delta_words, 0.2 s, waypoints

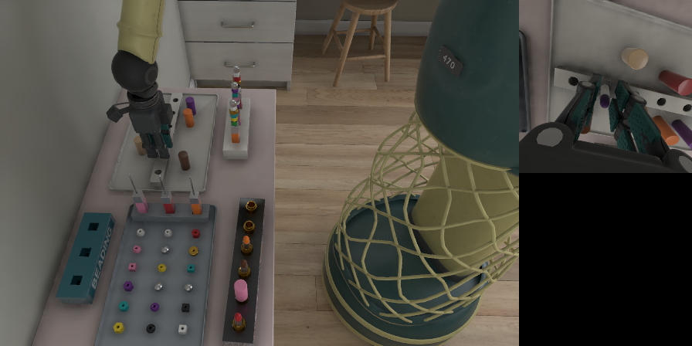R -244 742 652, 1 100 1, 8 -1 100, 23. Camera 796, 0 79 61, 100 0 0

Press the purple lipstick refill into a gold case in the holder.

R up 1 tipaway 0
